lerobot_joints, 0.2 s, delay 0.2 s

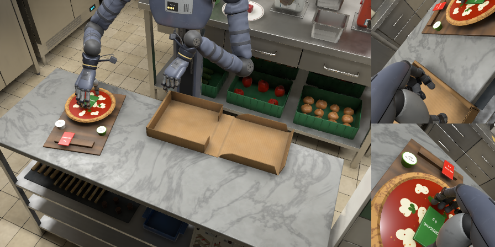R joints 7 38 -10 118 24 -79 29, 495 -302 57, 0 0 -100, 100 -8 0, 78, tips 15 0 124, 22 93 125, 4 94 125, -13 94 122, -27 92 108. L joints 22 18 -41 132 20 -97 22, 403 33 118, 0 0 -100, -84 55 0, 29, tips 15 -16 124, 15 -78 125, 6 -43 74, -10 -40 66, -21 -39 60. Torso joints 769. Base. Camera 1566 334 1149, -68 -14 -72, -21 98 1
{"right_j1.pos": 6.9, "right_j2.pos": 38.4, "right_j3.pos": -10.4, "right_j4.pos": 117.6, "right_j5.pos": 24.0, "right_j6.pos": -79.4, "right_j7.pos": 29.4, "right_grip.pos": 82, "right_thumb_x.pos": 15.0, "right_thumb_y.pos": 0.0, "right_thumb_z.pos": 124.4, "right_index_x.pos": 21.5, "right_index_y.pos": 93.3, "right_index_z.pos": 125.2, "right_middle_x.pos": 4.1, "right_middle_y.pos": 93.6, "right_middle_z.pos": 125.4, "right_ring_x.pos": -12.6, "right_ring_y.pos": 93.8, "right_ring_z.pos": 121.9, "right_little_x.pos": -27.2, "right_little_y.pos": 91.8, "right_little_z.pos": 108.2, "left_j1.pos": 21.9, "left_j2.pos": 18.3, "left_j3.pos": -41.1, "left_j4.pos": 132.0, "left_j5.pos": 20.3, "left_j6.pos": -97.4, "left_j7.pos": 22.3, "left_grip.pos": 30, "left_thumb_x.pos": 14.6, "left_thumb_y.pos": -16.4, "left_thumb_z.pos": 124.5, "left_index_x.pos": 15.3, "left_index_y.pos": -77.6, "left_index_z.pos": 125.1, "left_middle_x.pos": 6.2, "left_middle_y.pos": -43.3, "left_middle_z.pos": 74.5, "left_ring_x.pos": -9.8, "left_ring_y.pos": -40.0, "left_ring_z.pos": 66.1, "left_little_x.pos": -21.1, "left_little_y.pos": -38.6, "left_little_z.pos": 59.6, "t1.pos": 769.2, "forward.pos": 0.0, "left.pos": 0.0, "turn_left.pos": 0.0}

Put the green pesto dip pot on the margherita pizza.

{"right_j1.pos": 18.7, "right_j2.pos": 34.6, "right_j3.pos": -14.8, "right_j4.pos": 115.4, "right_j5.pos": 22.9, "right_j6.pos": -88.2, "right_j7.pos": 31.0, "right_grip.pos": 82, "right_thumb_x.pos": 15.0, "right_thumb_y.pos": 0.1, "right_thumb_z.pos": 124.4, "right_index_x.pos": 21.5, "right_index_y.pos": 93.4, "right_index_z.pos": 125.2, "right_middle_x.pos": 4.1, "right_middle_y.pos": 93.7, "right_middle_z.pos": 125.4, "right_ring_x.pos": -12.5, "right_ring_y.pos": 93.6, "right_ring_z.pos": 122.0, "right_little_x.pos": -27.8, "right_little_y.pos": 94.3, "right_little_z.pos": 107.2, "left_j1.pos": 21.9, "left_j2.pos": 18.3, "left_j3.pos": -40.9, "left_j4.pos": 131.9, "left_j5.pos": 20.5, "left_j6.pos": -97.3, "left_j7.pos": 22.2, "left_grip.pos": 30, "left_thumb_x.pos": 14.8, "left_thumb_y.pos": -16.1, "left_thumb_z.pos": 124.5, "left_index_x.pos": 15.6, "left_index_y.pos": -77.0, "left_index_z.pos": 125.4, "left_middle_x.pos": 6.2, "left_middle_y.pos": -43.4, "left_middle_z.pos": 74.5, "left_ring_x.pos": -9.9, "left_ring_y.pos": -39.5, "left_ring_z.pos": 66.8, "left_little_x.pos": -20.8, "left_little_y.pos": -39.1, "left_little_z.pos": 59.1, "t1.pos": 769.1, "forward.pos": 0.0, "left.pos": 0.0, "turn_left.pos": 0.0}
